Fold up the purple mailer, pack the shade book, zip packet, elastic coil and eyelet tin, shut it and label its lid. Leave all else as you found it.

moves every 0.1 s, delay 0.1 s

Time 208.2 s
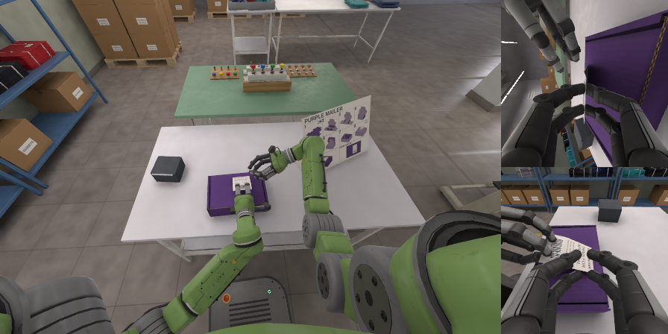C553 R502654362414550490488499599007t518489647i518511647m482511646r482489646e550629291 L491659342490544589504590456000t518505642i518495642m482495643r482505642e443637232 E493553

L500506496493500498500
L499504497493500499500
hold
hold
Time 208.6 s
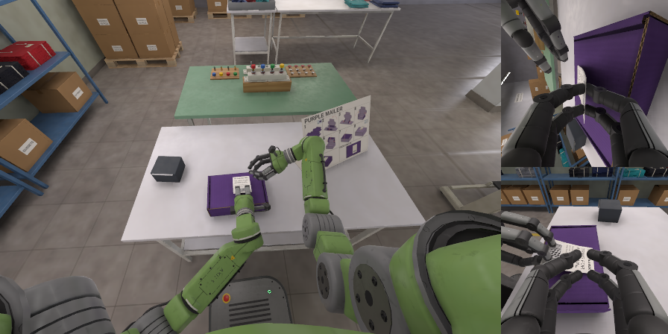C553 R502654362414550490488499599007t518489647i518511647m482511646r482489646e550629291 L491661341490551585506586449000t518505642i518495642m482495643r482505642e443637233 E493553

hold
hold
hold
hold
L499500498
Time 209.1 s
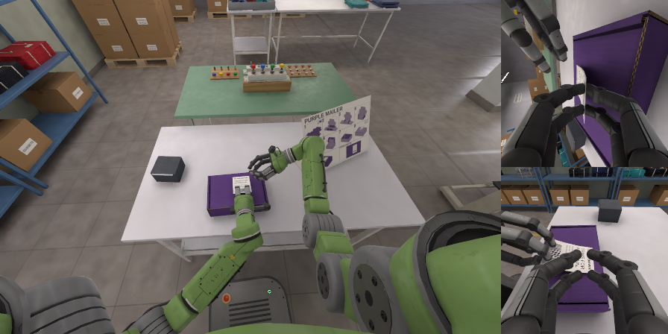C553 R502654362414550490488499599007t518489647i518511647m482511646r482489646e550629291 L491661341490552585506586449000t518505642i518495642m482495643r482505642e443637233 E493553

hold
hold
hold
R485500496
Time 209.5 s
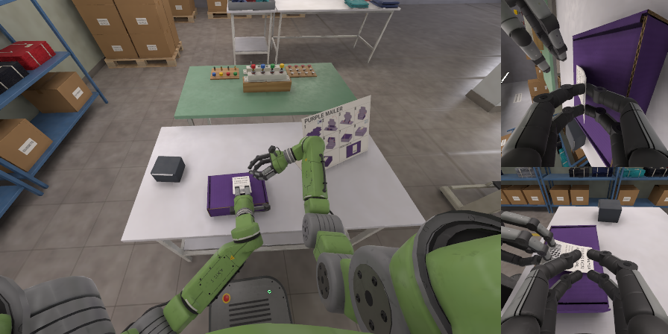C553 R502654362414550490488499599007t518489647i518511647m482511646r482489646e550629291 L491661341491552585506586449000t518505642i518495642m482495643r482505642e443637233 E493553

R471500494
R468503494
R472506496
R480510497
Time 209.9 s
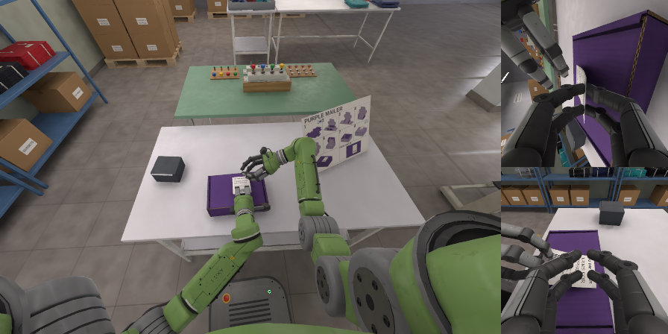C553 R493655361414550490488499599007t518489647i518511647m482511646r482489646e546630290 L491661341490552585506586449000t518505642i518495642m482495643r482505642e443637233 E493553

R488513498
R495515498
R499514499
R500513499
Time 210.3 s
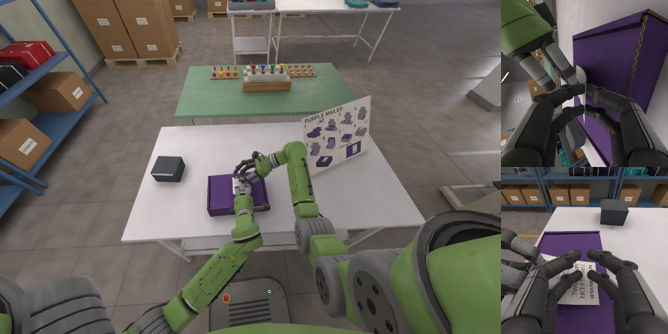C553 R487660360414550490488499599007t518489647i518511647m482511646r482489646e545631289 L491661341490552585506586449000t518505642i518495642m482495643r482505642e443637233 E493553

R500511499
R500510499
R500513498 Lt500485491i500526483m500527482r500474483
Rm500502501 Lt500495497i500510495m500510495r500490495
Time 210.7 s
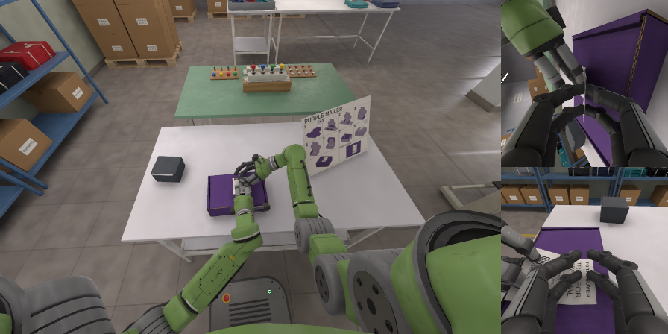C553 R487664361413549491488498599007t518489647i518511647m482510646r482488646e544632290 L490662341491552585506586449000t518505642i518495642m482495643r482505642e443637233 E493553

Lt500501500i500499500m500499500r500500501
R500513497m500503502 Lt500501500m500499500r500501500
Lt500502500i500498500m500499500r500501500
Rr500502501 Lt500502500i500498500m500498500r500502500
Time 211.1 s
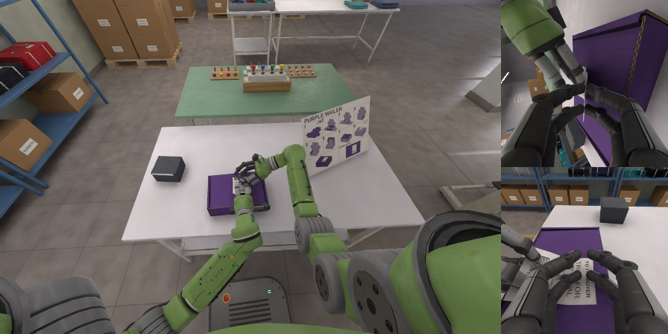C553 R487664362413549491489498599007t518489647i518511647m482510646r482488646e544632291 L490661342490552585506586449000t518508643i518494643m482493643r482507643e443637234 E493553

Rm500504502 Lt500506501i500493501m500493501r500507501
Lt500516502i500485502m500485502r500517502
Rm500504502 Lt500520503i500485503m500485503r500521502
R500513498 Lt501519502i500488502m500488502r500519501
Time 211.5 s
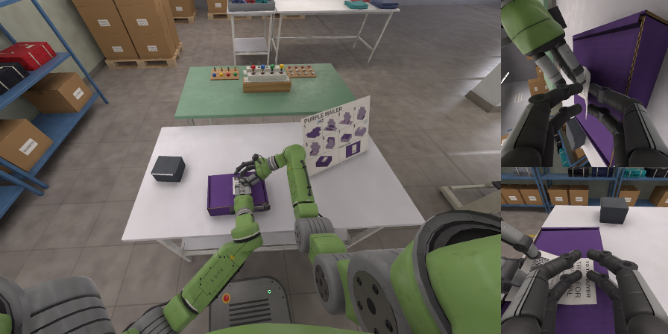C553 R487664362413549491489498599007t518489647i518511647m482510646r482488646e544632291 L490661342490551585506586449012t518515644i518487644m482487644r482514645e443637234 E493553

Rm500504502r500501501 L499500502499500500500t501513501i500493502r500514501
Lt501508501
Rm500505503 L500501501t500493499i500510497m500511497r500491498
Lt500477494i500528489m500528489r500471491
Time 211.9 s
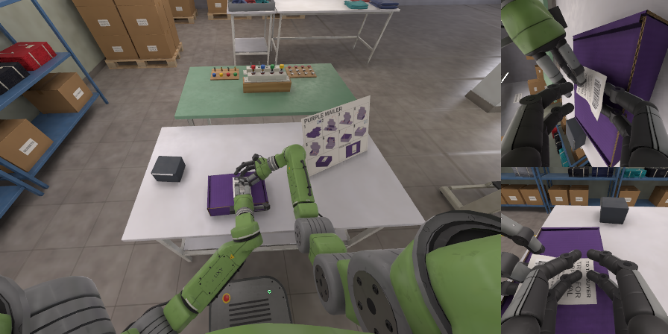C553 R487663362413549491489498599007t518489647i518511647m482510646r482488646e544632291 L490661342491552585506586448043t519534646i518475646m482475646r482532646e443637234 E493553

Rr500501501 Lt500465487i500541478m500541478r500456480
Li500531482m500531482r500465483
Rm500506503 Lt500488496i500512496m500514495r500481492
Rm500507503 L500499498t499495500i500505501m500506500r500489497
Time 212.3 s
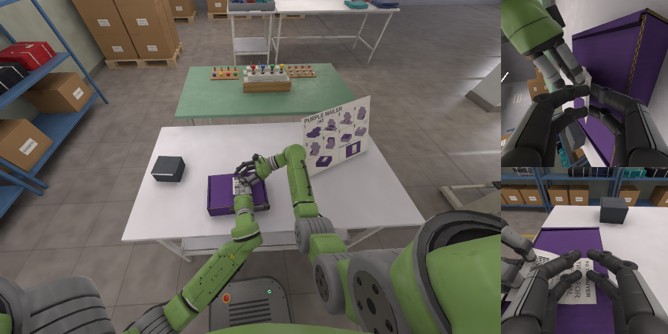C553 R487663362413549491489498599007t518489647i518511647m482510646r482488647e545632291 L490662342490552585506585448000t519511641i518500636m482500637r482511641e443637234 E493553

L500499496t499501502i500499504m500500503r500496501
L501499496t500503502i500495504m500497503r500500501
Rm500508503 L501499495t500504501i500493503m500495502r500503501
L501498495t500505501i500491504m500494502r500505501
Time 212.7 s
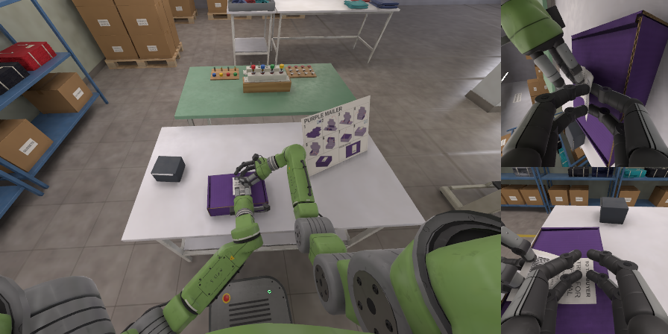C553 R487663362413549491489498599007t518489647i518511647m482510647r482488647e544632291 L490661341490552585506585448000t518514644i518499641m482498641r482512644e443637233 E493553

Rr500502500 L501498494i500492503m500492503
Rm500509503 L501498493t500502500i500493503m500493503r500503500
L501498493t500501500i500495502m500494503
Rm500510503r500503500 L501497492i500496501r500501499
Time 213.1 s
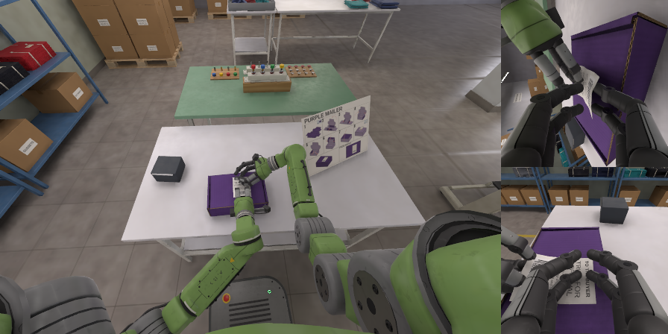C553 R487663361413549491489498599007t518489647i518511647m482509646r482488647e545632290 L491661339490552585506586449014t518520646i518490645m482490644r482519647e442637233 E493553

Rm500511503 L501496491t500501500m500497501
L501495490
Rr500504500 L501495489i500498500m500498500r500499498
Rm500511503 L502495488t501500499r500499498
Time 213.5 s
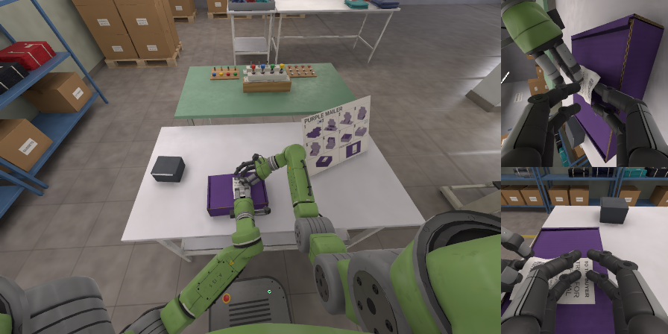C553 R487663361413549491489499599007t518489647i518511647m482511646r482486647e545632290 L491660338490551585506586449020t518522647i518486646m482486646r482522648e441636231 E493553

Rm500509503 L502495487t501498499i500501500m500501500r500497498
Rr500504500 L501497491t501501499i500498501m500498500r500500499
Rm500506502 Lt500503500i500491501m500490501r500504501
Lt500505501i500489501m500488501r500506501
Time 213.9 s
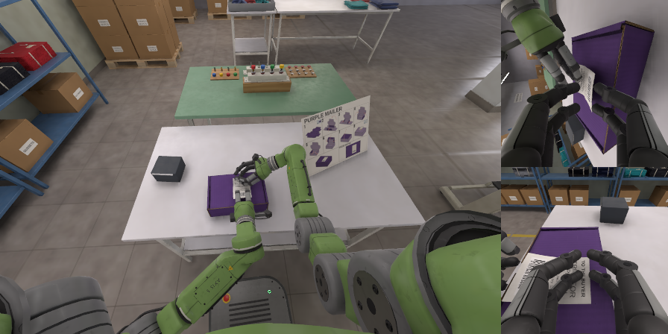C553 R487663362413549491489498599007t518489647i518512647m482514647r482490647e544632291 L491659334491552585506586449020t518521646i518485646m482486646r482520646e439636232 E493553

Rm500504502r500501500 Lt500503500r500505500
Rm500503502 Lt500502500
Rr500501500
Rm500502502r500500501 L500501503
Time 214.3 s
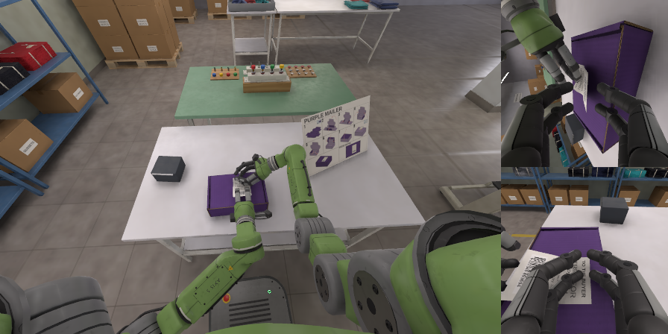C553 R487663362413549491489498599007t518489647i518512647m482514647r482490646e544632291 L491659334490552585506585448035t518526647i518475647m482474647r482526647e439636232 E493553

Rr500500501 L499502504
Rm500502501r500499500 L499503504
Rm500501501
hold
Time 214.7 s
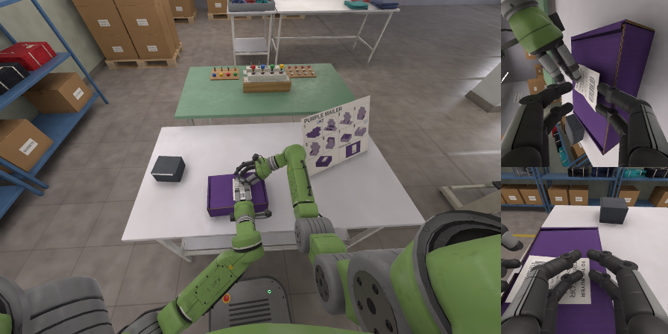C553 R487663362413549491489498599007t518489647i518512647m482514647r482489647e544632291 L491660335490552585506585448036t518526647i518474647m482474647r482526646e440636232 E493553

hold
L500500501
Rm500501501
Rr500500501
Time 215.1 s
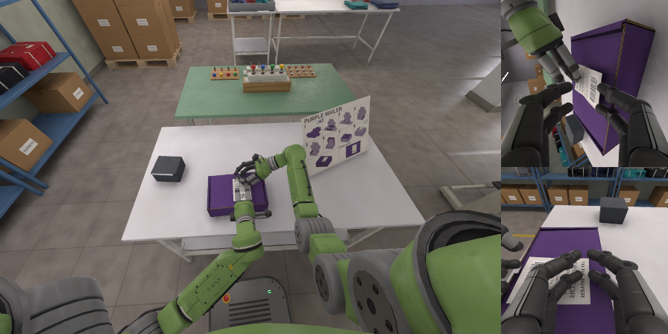C553 R487663362413549492489497599007t518489647i518512647m482513647r482489646e544632291 L491660335490552585506585448036t518526647i518474647m482474647r482526646e440636232 E493553

Rm500500501 L498498498
L495494491499500500500
R500509494 L485492488
R502500487m500500501 L467492494
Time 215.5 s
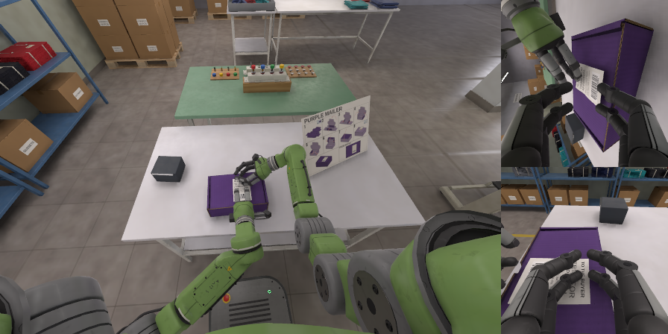C553 R487663362413549491489498599007t518489647i518512647m482513647r482488646e544632291 L490658333490552585506585448036t518526647i518474647m482474647r482526646e438636231 E493553

R503492479m500498501 L453493500
R503487471m500495499 L448493499
R503490471m500495499 L448492497
R502502479m500495498 L449492497
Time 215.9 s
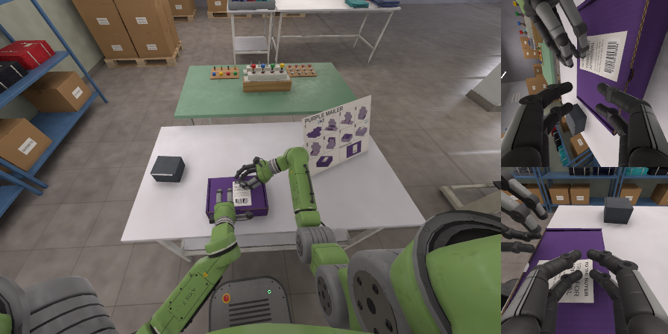C553 R488660353414550491489499599007t518489647i518512647m482515649r482489647e545634281 L473655330491553584506585447036t518526647i518474647m482474647r482526646e433632216 E493553

R502512489m500495498e500501495 L449494499e523495467
R501515496m500496498e500500497 L449495501e533499474
R500513500m500497498e500501499 L459495502e532499485
R500511499e500502500 L478497501501499501500e517499494
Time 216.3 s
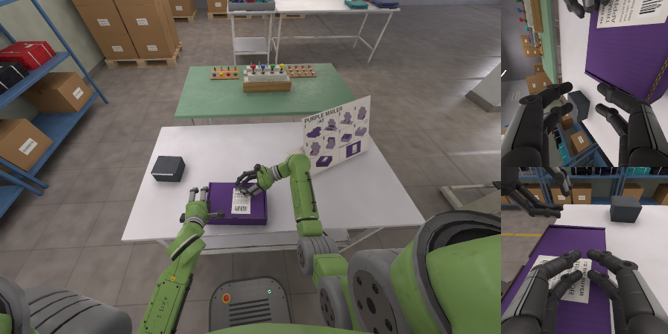C553 R489663348414550491489498599007t518489647i518512647m482510647r482488647e545635278 L448652331491553584506585447036t518526647i518474647m482474647r482526646e445628202 E493553

R500513498m500500499r500501500 Le504500498
R500513499499500499500 L499501501
R501509500r500501500 L500501502500500500500
R501500502 L500501502
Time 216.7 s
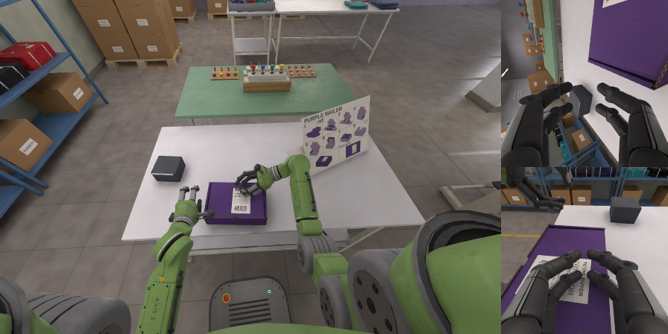C553 R488663349413549491489498599007t518489647i518512647m482511646r482488646e545635279 L445651332490552585506585448036t518526647i518474647m482474647r482526646e446628203 E493553

R501492497m500500501
R502486483m500500501r500502500
R503490475m500501501r500501500
R503502479
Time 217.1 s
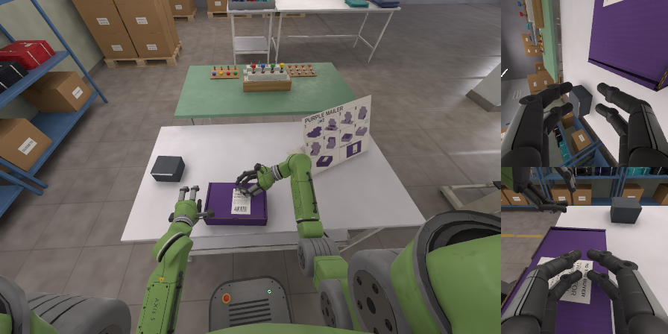C553 R489660343414550491489499599007t518489647i518512647m482511647r482489646e546636271 L445651331490552585506585448036t518526647i518474647m482474647r482526646e446628201 E493553

R501511488r500499500
R500514496
R500512500
R500511500
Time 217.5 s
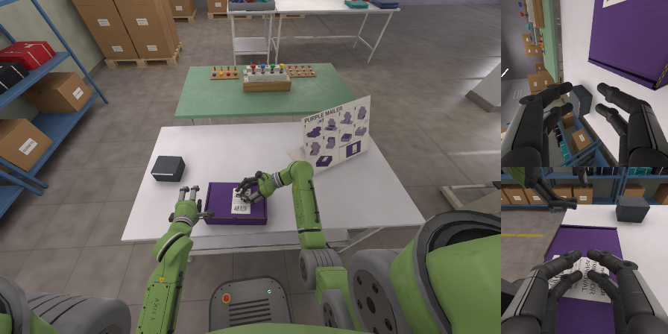C553 R490663340414550491489499599007t518489647i518512647m482511647r482489646e546637270 L445651331490552585506585448036t518526647i518474647m482474647r482526646e446628202 E493553

R501512499
Rm500503501r500501501
R501508499m500504501
R501499499r500501501
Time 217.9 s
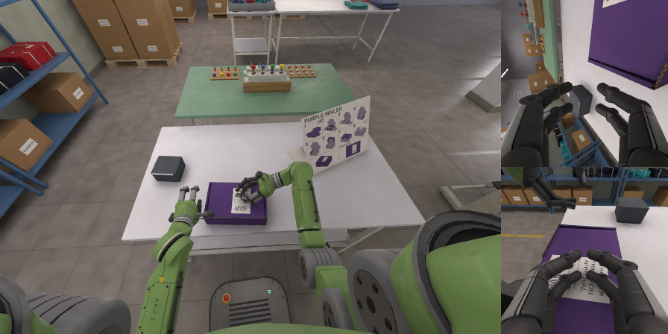C553 R489664341413549491489498599007t518489647i518512647m482509646r482488646e546637271 L445651331490552585506585448036t518526647i518474647m482474647r482526646e446628203 E493553

R504489499t500495500i500505500m500509502r500495501
R510479500t500491500i500508500m500513501r500490500
R521475500i500508500m500508500r500492500
R535477500m500503500
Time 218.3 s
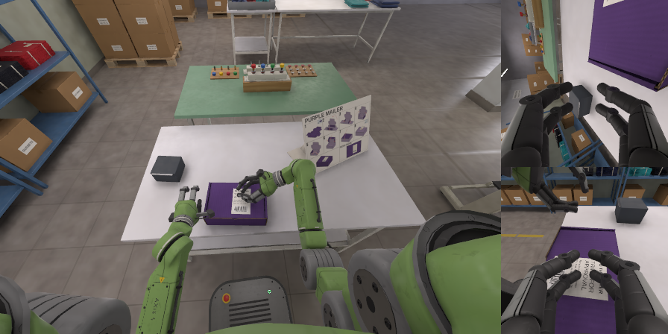C553 R492659340414550491489499599015t518484647i518515647m482517647r482485647e546636269 L445651331490552585506585448036t518526647i518474647m482474647r482526646e446628201 E493553

R545478500m500499500
R548479502
R545481502e512488511
R537485502e511487510 Le500500500
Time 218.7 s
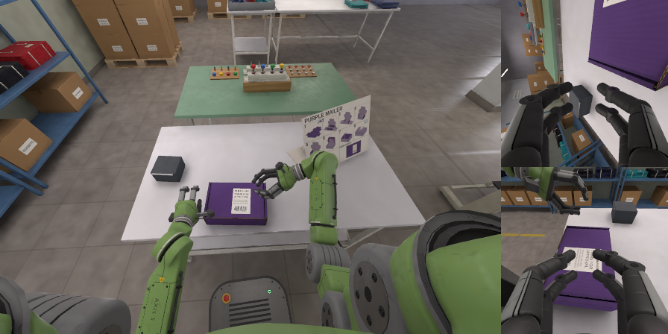C553 R509649341414550491489499599024t518480647i518520647m482520647r482480647e550632272 L445651331491552585506585448036t518526647i518474647m482474647r482526646e446628202 E493553

R531487501
R526489501
R516492500
hold
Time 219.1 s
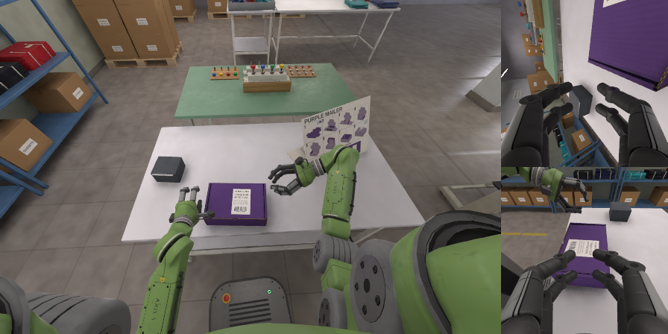C553 R523644341414550491489499599025t518480647i518520647m482520647r482480647e554625275 L445652331490552585506585448036t518526647i518474647m482474647r482526646e446629201 E493553

hold
hold
hold
hold
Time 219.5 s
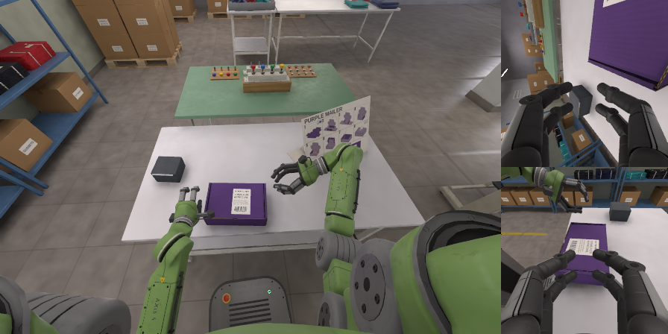C553 R525644341414550490489499599025t518480647i518520647m482520647r482480647e555622275 L445652331490552585506585448036t518526647i518474647m482474647r482526646e446629201 E493553

L500499498
R500500499 L500498497
L500499497
hold
hold
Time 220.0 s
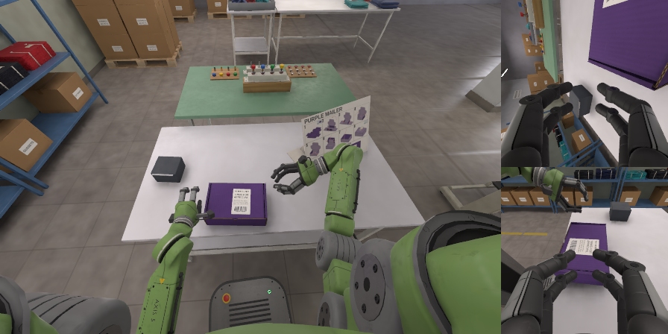C553 R525644342414550490489499599025t518480647i518520647m482520647r482480647e555622275 L445652330490552585506585448036t518526647i518474647m482474647r482526646e446629201 E493553

R480505494501502491500t500503500i500498500m500497500r500503500e490504487 L500499499
R461511489501504482500t500506500i500495500m500494500r500506500e481510476
R453512486501505479500i500495500
R453511486501506479500t500506500i500495500m500494500r500506500
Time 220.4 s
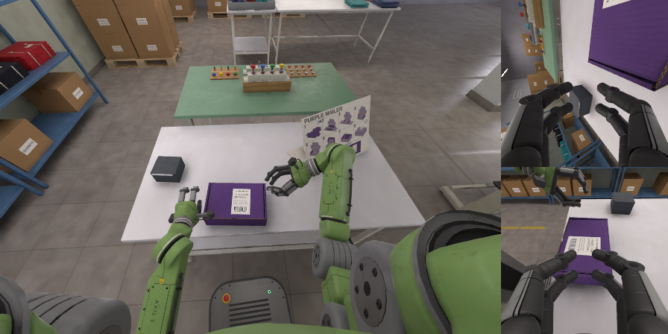C553 R514646339423564494492500600018t518484647i518518647m482516647r482484647e548624268 L445650330490552585506585448036t518526647i518474647m482474647r482526646e445629201 E493553

R454512486502506480500t500502500m500498500r500501500
R457514487502505481500t500508497i500489496m500488495r500511495
R464516491501504486500t500501500i500498500m500498500r500502500
R471518495501502491500t500505498i500493497m500492497r500508497
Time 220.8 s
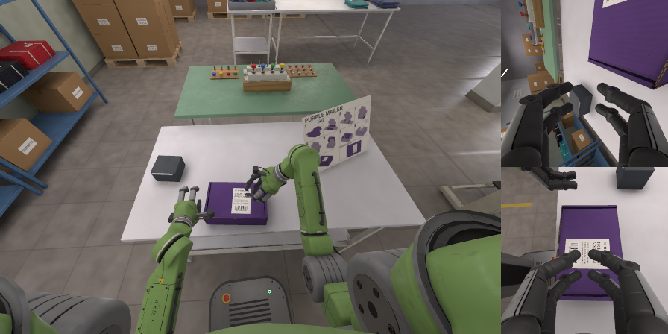C553 R498652334443582500499500600008t518488646i518512646m482511646r482488646e545627263 L445650330490552585506585448036t518526647i518474647m482474647r482526646e446629201 E493553

R477520497500501496500t500498501i500502502m500504502r500497502
R483520499i500502501r500497501
R491518499
R497514500
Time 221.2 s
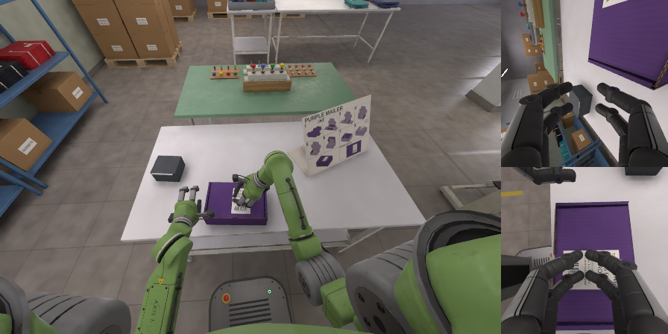C553 R487660333450587501501500600004t518490646i518510646m482509646r482491646e542629263 L445650330490552585506585448036t518526647i518474647m482474647r482526646e446628201 E493553

R500511500
R501510499
R501511498m500502501
R501513498r500500501
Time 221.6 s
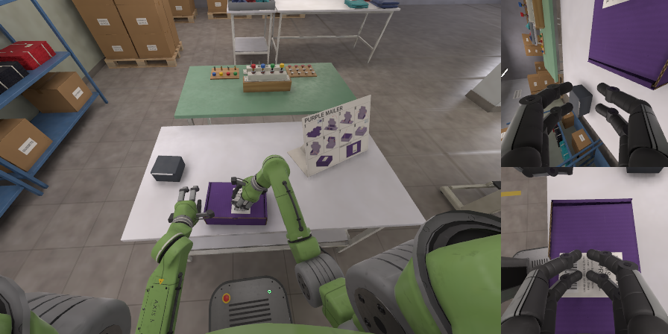C553 R486664334449586502501498600006t518489646i518511646m482510645r482489646e542631263 L445650330490552585506585448036t518526647i518474647m482474647r482526646e446629202 E493553

hold
Rm500503502
R501508499r500499502
R501503499
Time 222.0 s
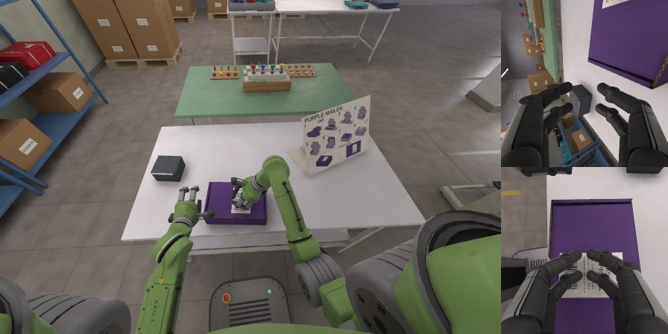C553 R486664334449586502501498600006t518489646i518511646m482510645r482489645e542631263 L445650331490552585506585448036t518526647i518474647m482474647r482526646e446629202 E493553

R501497499m500503503
R501490498r500498502
R501485495
R501486491m500499499r500500499
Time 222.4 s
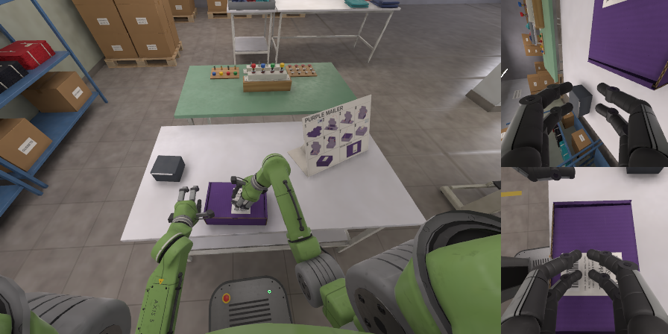C553 R487660332450586501501499600006t518489646i518511646m482514648r482488648e542629262 L445650330490552585506585448036t518526647i518474647m482474647r482526646e446628201 E493553

R500493484
R499501480m500498498
R500508485500500500500m500499499
R500513493
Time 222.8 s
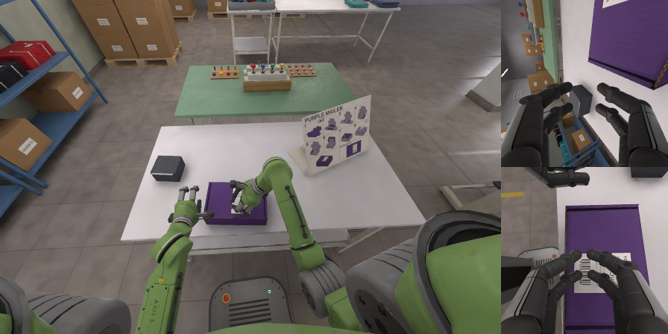C553 R486660326450586501501499600006t518489646i518511646m482512647r482488646e544629258 L445650330490552585506585448036t518526647i518474647m482474647r482526646e446629201 E493553

R500514498
R500512500
R501510500
R501510499m500501501
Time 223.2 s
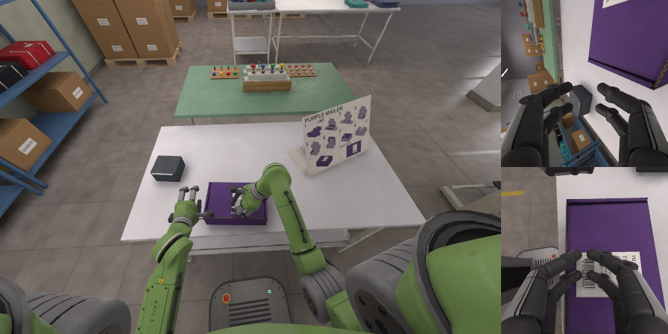C553 R486664326449586502501499600006t518489646i518511646m482510645r482488646e544631256 L445650330490552585506585448036t518526647i518474647m482474647r482526646e446629201 E493553

R501511499r500501501
R501510499
R501506499m500502502
R501501500
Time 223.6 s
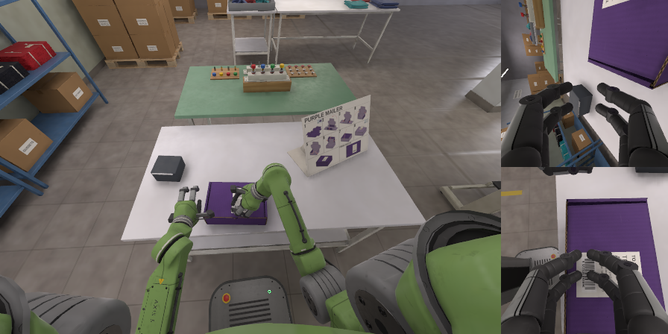C553 R486664326449586502501498600006t518489646i518511646m482511646r482488646e544631256 L445650331490552585506585448036t518526647i518474647m482474647r482526646e446629202 E493553

R501494500
R501487499m500502502
R501481499m500500501
R504478500t500497500i500503500m500502499r500497500
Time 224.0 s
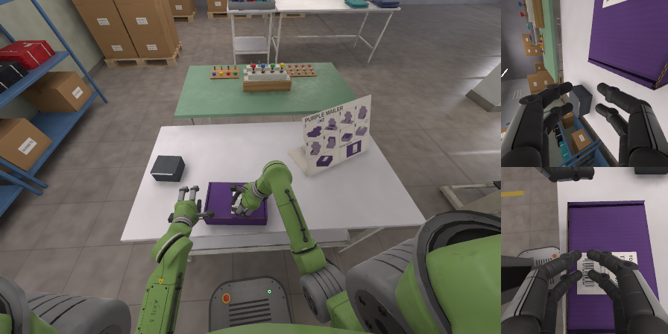C553 R486660325450586501501499600006t518489646i518511646m482513648r482489647e544630256 L445650330490552585506585448036t518526647i518474647m482474647r482526646e446628201 E493553

R514477502t500491500i500508500m500507499r500492500
R526479504t500486500i500514500m500513499r500486500
R534482506t500483500i500517500m500517500r500483500
R538483506t500486500i500515500m500515500r500485500
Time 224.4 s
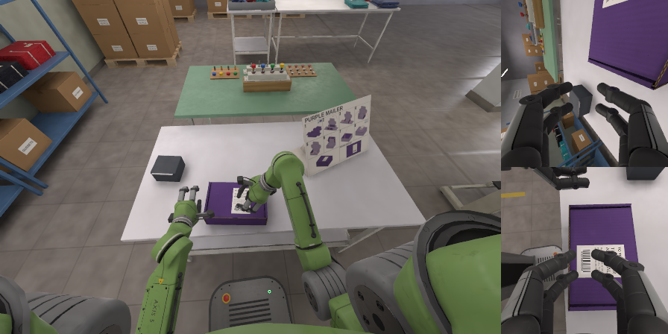C553 R494651327449586502501499600027t518478646i518521646m482521647r482479647e545626257 L445650330491552585506585448036t518526647i518474647m482474647r482526646e446628201 E493553

R540484507t500492500
R540484507e503489506
R539484506
R536485506
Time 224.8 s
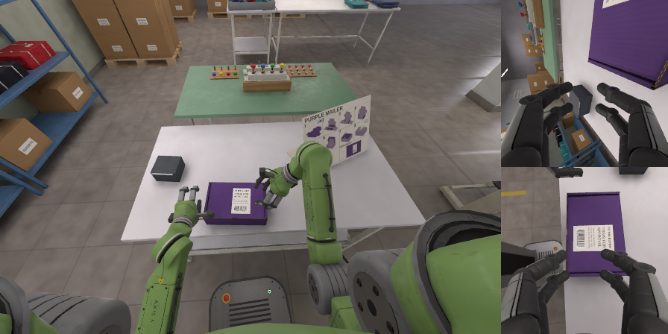C553 R513643330449586502501499600050t518467647i518533646m482533647r482467647e546620258 L445651330490552585506585448036t518526647i518474647m482474647r482526646e446629201 E493553

R522491504
R508497501
hold
hold
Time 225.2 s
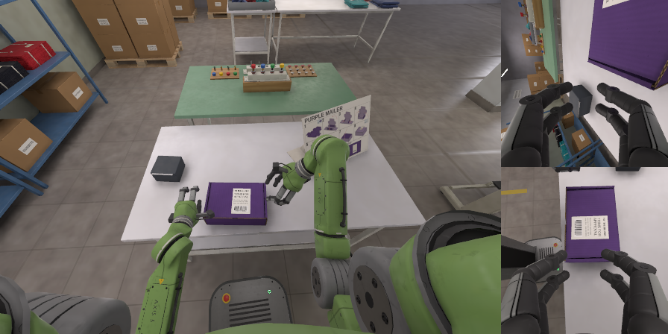C553 R519641331449586501501499600050t518467647i518533646m482533647r482467647e547617259 L445651330490552585506585448036t518526647i518474647m482474647r482526646e446629201 E493553

hold
hold
hold
hold
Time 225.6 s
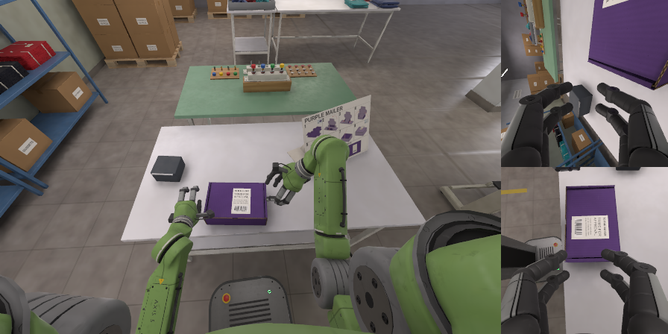C553 R519641331450586501501499600050t518467647i518533646m482533647r482467647e547617259 L445651330490552585506585448036t518526647i518474647m482474647r482526646e446629201 E493553

hold
hold
hold
hold
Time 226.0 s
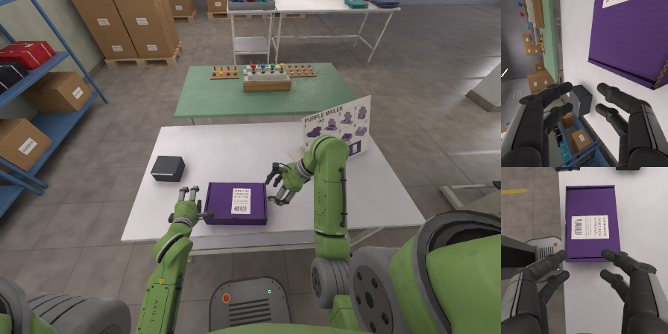C553 R519641331450586501501499600050t518467647i518533646m482533647r482467647e547617259 L445651330490552585506585448036t518526647i518474647m482474647r482526646e446629201 E493553

done
